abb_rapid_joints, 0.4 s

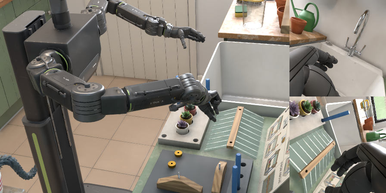R joints 100 42 -104 82 123 -44 -79, 622 -129 202, 47 5 -88, -11 99 -1, 26, tips 12 20 104, 20 59 106, 5 59 106, -8 34 56, -18 32 50. L joints 95 112 -115 130 -10 -19 158, 447 396 206, 70 -58 -43, -68 -73 -12, 81, tips 13 10 103, 18 -89 104, 3 -90 105, -11 -90 102, -24 -88 86. Torso joints 720. Base. Camera 820 -1308 1043, -29 79 -53, 95 29 -8
T_ROB_R: MoveAbsJ [99.5,41.8,-103.9,82.2,123.3,-44.1,-78.8], vmax, fine, tool0;
T_ROB_R: g_MoveTo 25.7;
T_ROB_R: Set_thumb [12.2,20.3,104.1];
T_ROB_R: Set_index [20.1,58.7,105.9];
T_ROB_R: Set_middle [5.1,58.5,105.7];
T_ROB_R: Set_ring [-8.4,33.7,55.5];
T_ROB_R: Set_little [-17.9,32.2,49.6];
T_ROB_L: MoveAbsJ [95.0,111.7,-115.4,130.4,-9.5,-19.0,157.9], vmax, fine, tool0;
T_ROB_L: g_MoveTo 80.6;
T_ROB_L: Set_thumb [12.6,10.3,103.3];
T_ROB_L: Set_index [17.7,-89.0,104.3];
T_ROB_L: Set_middle [3.3,-89.5,105.2];
T_ROB_L: Set_ring [-10.5,-90.1,102.1];
T_ROB_L: Set_little [-23.6,-87.9,85.7];
Set_torso [719.5];
Set_base [0.0,0.0,0.0];

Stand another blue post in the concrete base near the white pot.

T_ROB_R: MoveAbsJ [96.6,41.8,-102.1,64.3,124.1,-45.2,-81.2], vmax, fine, tool0;
T_ROB_R: g_MoveTo 26.1;
T_ROB_R: Set_thumb [12.1,20.3,104.1];
T_ROB_R: Set_index [20.1,58.8,105.9];
T_ROB_R: Set_middle [5.0,58.6,105.7];
T_ROB_R: Set_ring [-8.4,33.7,55.7];
T_ROB_R: Set_little [-17.8,32.5,49.9];
Set_base [0.1,0.0,0.0];
